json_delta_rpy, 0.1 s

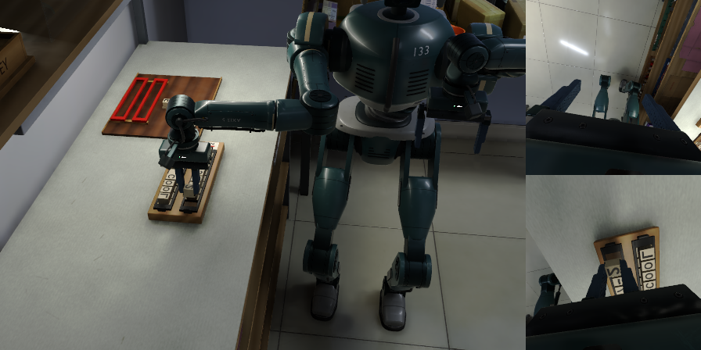R 438 -446 901, 1 0 -100, 6 -100 0, 24. L 398 121 1069, 0 0 -100, 0 -100 0, 110. Base. Camera 1467 -58 1790, -77 -16 -62, -19 98 -1

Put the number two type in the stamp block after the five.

{"right": {"position": {"x": -0.6, "y": 0.1, "z": -0.2}, "grip": 0.11}}
